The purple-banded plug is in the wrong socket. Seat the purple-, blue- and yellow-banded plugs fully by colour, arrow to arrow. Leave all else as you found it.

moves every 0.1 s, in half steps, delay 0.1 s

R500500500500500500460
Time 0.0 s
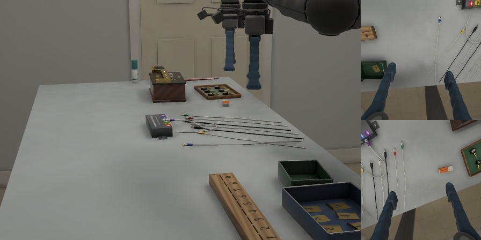C515 R540582729500600500511500599124e599526787 L546574621500600500510500599124e574522543

R488506489500498500460
R470516474500494500460
R448532452500490500460
R428544433500486500460
R413554419500484500460
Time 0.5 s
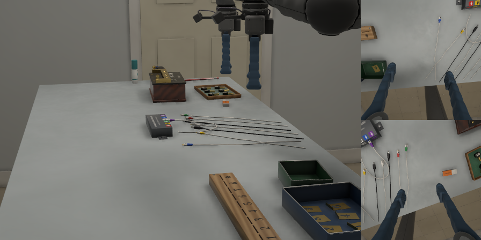C515 R535585725500600500508500600073e596528784 L546574621500600500510500599124e574522543

R404556411500482500460
R401558408501482502471
R400560406501482502500
R399560405501482502500
R399562405499480503500
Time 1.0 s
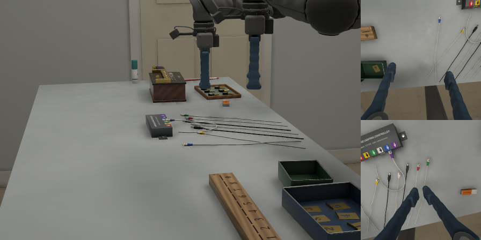C515 R517596709502600500496500600011e582534764 L546574621500600500510500599124e574522543

R403564410499482504500
R409564416499482504500
R425564432501486504500
R446566450501490504500
R467554471501494504500
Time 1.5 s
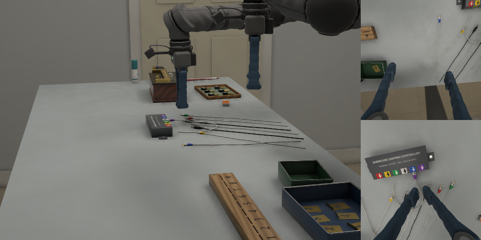C515 R500608693502600500485501599011e573539735 L546574621500600500510500599124e574522543

R483536487
hold
hold
hold
hold
